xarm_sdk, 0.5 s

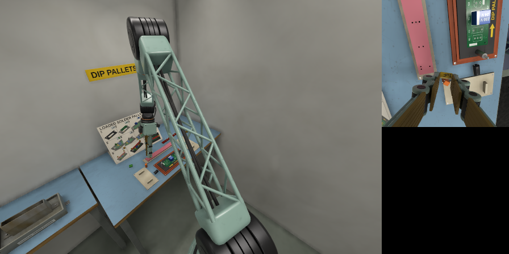R 729 -180 96, -15 26 -95, -95 24 22, 25. Base. Camera 39 144 803, 55 -62 -56, -75 -66 0
arm.set_servo_cartesian([729.0, -179.8, 96.0, 167.2, 12.3, -106.8])
arm.set_gripper_position(121)
base.move(0.0, 0.0, 0.0)

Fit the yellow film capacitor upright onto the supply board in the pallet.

arm.set_servo_cartesian([685.0, -207.3, 92.9, 170.7, -14.3, -96.9])
arm.set_gripper_position(104)
base.move(0.1, 0.1, 0.0)
